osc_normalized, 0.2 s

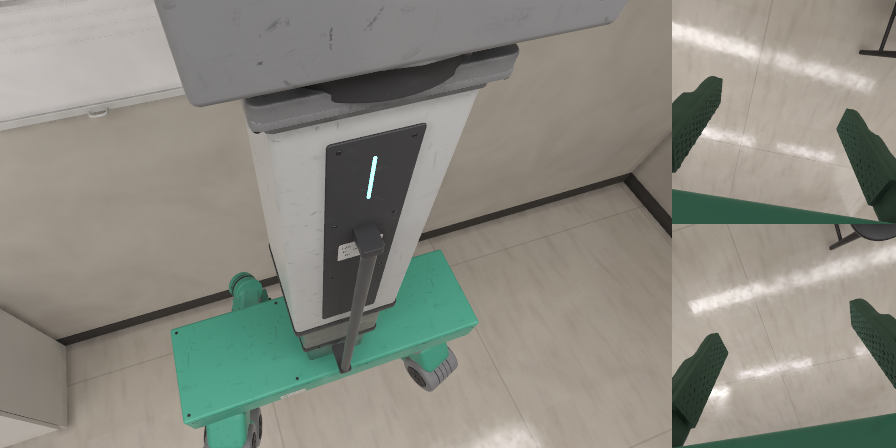R 393 -87 1123, 0 0 -100, 0 -100 0, 104. L 305 147 983, 2 -2 -100, 3 -100 2, 97. Base. Camera -261 102 2424, 49 -20 -85, -32 -95 3

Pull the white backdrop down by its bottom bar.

[0.000, 0.000, 0.000, 0.000, 0.000, 0.000, -1.00, 0.154, 0.082, 0.201, -0.103, -0.100, 0.126, -0.10, 0.000, 0.000, 0.000]
